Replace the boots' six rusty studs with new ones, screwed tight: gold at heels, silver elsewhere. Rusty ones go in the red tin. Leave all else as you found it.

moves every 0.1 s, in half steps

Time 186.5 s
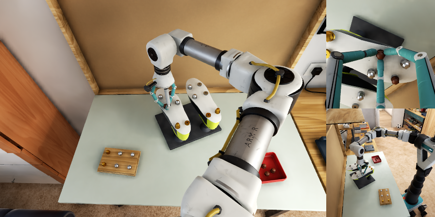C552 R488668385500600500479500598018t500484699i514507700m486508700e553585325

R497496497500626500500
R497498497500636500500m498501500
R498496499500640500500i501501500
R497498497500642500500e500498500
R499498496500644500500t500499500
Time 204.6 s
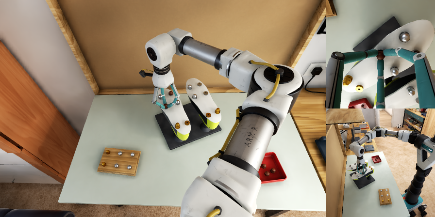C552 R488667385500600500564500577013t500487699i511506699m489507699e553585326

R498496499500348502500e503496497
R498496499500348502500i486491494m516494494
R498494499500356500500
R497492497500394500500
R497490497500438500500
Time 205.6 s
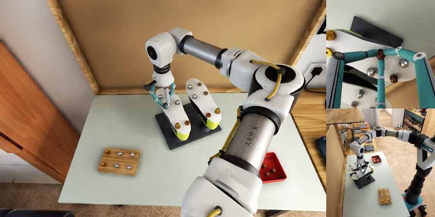C552 R487666385500600500471500596013t500487699i512506699m490507699e553584325

hold
hold
R500498498
hold
Rt500509497i484494494
R500498498
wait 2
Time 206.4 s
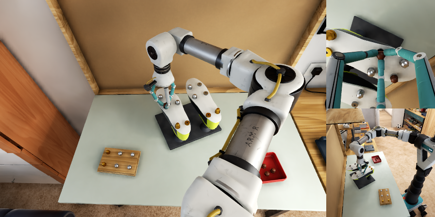C552 R488666385500600500472500596013t500488699i512506699m490507699e553584325

R499490496t500508497i485494494m512493495
R503480495500502500500t500507498i486495495m511494496
R515470488500514500500t500506498i487495495
R533466477500530500500m510494496
R562472459500554500500i488495496m510495496
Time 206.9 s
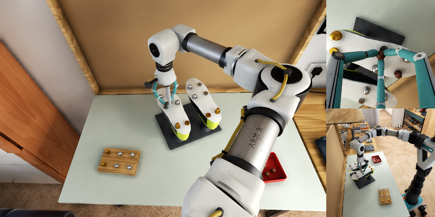C552 R491662383500600500480500598013t500487699i511507699m489507699e555583324

R587480445500576500500t500506499
R609488435500594500500t500505499i489495496
R618492429500602500500
R623494425500606498500
R623496425500608498500
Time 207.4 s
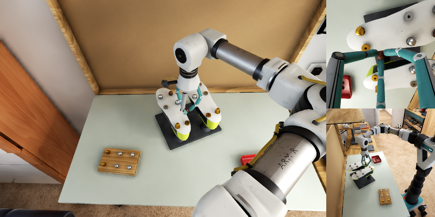C552 R512661371500600500542500591013t500487699i511507699m489507699e572583308

R623498425498610499500
R623500425498610500500
R623504423498610500500m510496497
R621510424500608500500
R619522426500608498500
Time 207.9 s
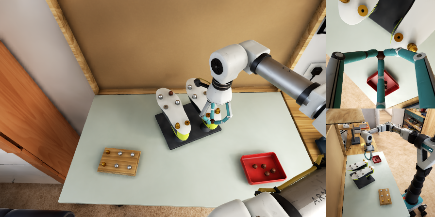C552 R537662357499600500592501538013t500487699i511507699m489507700e586585285

R618534429500608498500
R616542429500608498500e529510387
R616548429500608498500e525512388
R616550429500610498500
R614550430500610500500
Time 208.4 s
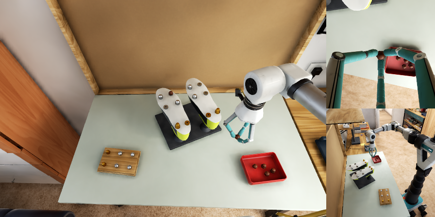C552 R560671344500600500594500466013t500487699i511507699m489507700e592587263

R614550430500610500500
R614550430500608500500
R611548433500604498500
R604544438500596498500
R584536448501578498500e500518444
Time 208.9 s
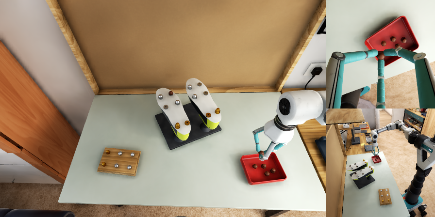C552 R582681331500600499550499413013t500487699i511507699m489507700e594585246

R560526462502558500500e499524457
R533514477502534500500
R515506488
hold
hold
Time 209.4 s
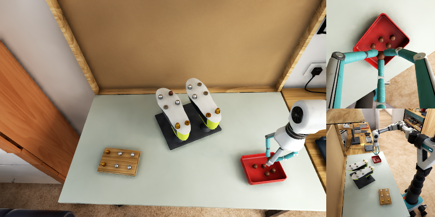C552 R589684327500600500531500405013t500487699i511507699m489507700e593588240

hold
R493510496500522500500
R488524493500546500500
R482546488500580500500e502502510
R478564487500604500500e503504512
R480580487500600500500e503506520
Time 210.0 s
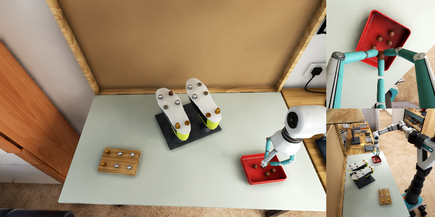C552 R587690326500600500498500400013t500487699i511507699m489507700e594588241

R483588490500580500500
R488584493500548500500
R493574496
R497554497
R499534496t500504499i492497497m508496497
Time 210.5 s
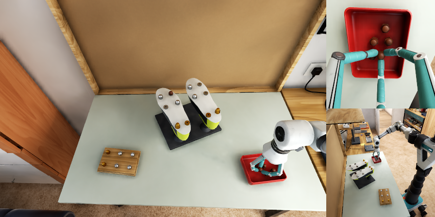C552 R585706325500600499463499407013t500487699i511507699m489507700e594589247

R498516499t500501499i497499499m503499499
Rt500499500i501500500m499500500
Rt500499500i501501500m499501500
Rt500498500i501501500m498501500
Rt500497500i502501500m498501500
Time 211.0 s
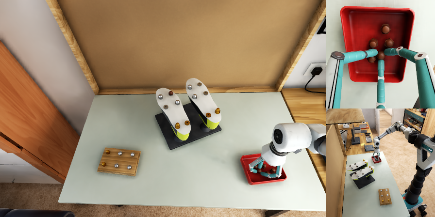C552 R585708325500600500463500407017t500485699i513508700m487508700e594589249

Rt500496500i503502500m497502500
Rm497502500
Rt500498500m498501500
hold
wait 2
R498488499
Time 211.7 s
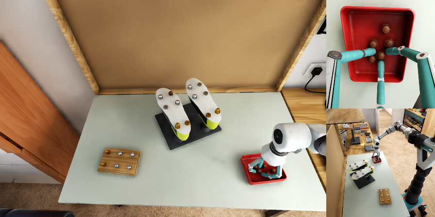C552 R585708325500600500463500407025t500481699i516510700m484510700e594589249

R498476499500502500500
R491454504500504500500e498502486
R481434513500506500500e500502485
R460414531500510500500e500504500
R442402546500516500500e501502518
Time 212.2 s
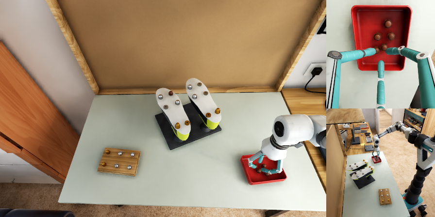C552 R581698328500600500459500409025t500481699i516510700m484510700e594589246

R427394560500522500500
R418392568500524500500
R413390572500524500500
R414390574500526500500
R412390574500526500500
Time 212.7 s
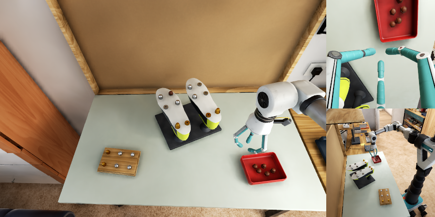C552 R566677341500600500445500417025t500481699i516510700m484510700e593588256

R412390574500526500500
R411394572498526500500
R410400575498526500500
R404418578500526500500
R398438586500526500500
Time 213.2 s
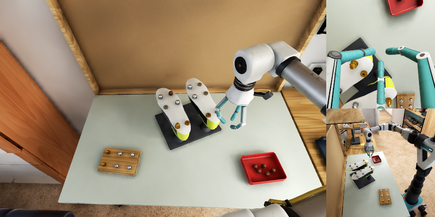C552 R549658357500600500431500428025t500481699i516510700m484510700e590586275

R391462590500526500500e453478623
R384480596500526500500e443478626
R381490599500526500500e433478626
R381496601502526500500e422482623
R381496601502526500500
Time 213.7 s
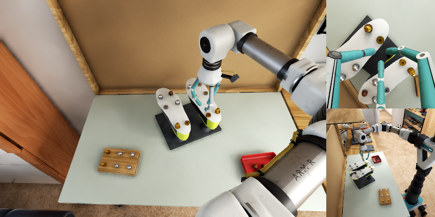C552 R526655376500600499419499441025t500481699i516510700m484510700e578581300

R381496601502524500500
R381500599502524500500
R381504599502526500500
R386512595502526500500
R392520587502524501500
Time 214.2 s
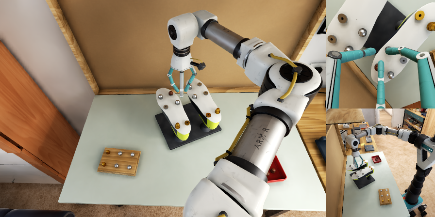C552 R504656396500600499410500456025t500481699i516510700m484510700e557580322

R414524569502518501500
R436522549502514501500
R464514528
hold
R492500502502502500500
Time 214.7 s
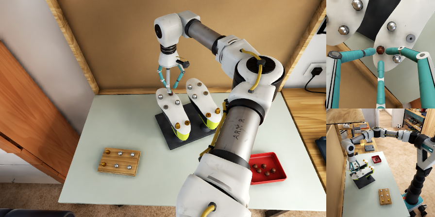C552 R493660405500600500407500463025t500481699i516510700m484510700e544582331

hold
hold
R500496498
R500498498
R500506498
R499518496
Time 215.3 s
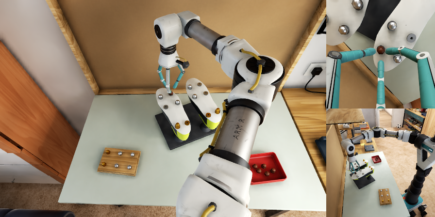C552 R493661405500600500407500463025t500481699i516510700m484510700e544582331

R499530496
R499536496
R499532496
R500526498
hold
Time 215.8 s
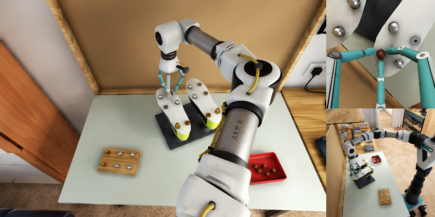C552 R494667405500600500407500463025t500481699i516510700m484510700e544585331

hold
hold
Rt500502500i497498500m503498500
Rt500504500i495497500m505497500
Rt500504500m505497500
Rt500504500i495497500m505497500
